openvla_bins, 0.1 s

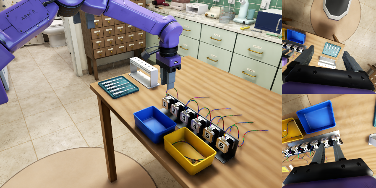R 103 -41 852, 5 85 53, -48 -45 76, 30. L -219 -272 830, 1 85 52, -67 -38 64, 94. Camera 578, -1 -85 -52

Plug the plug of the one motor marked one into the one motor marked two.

129 135 139 128 127 128 82 128 128 128 128 128 128 255
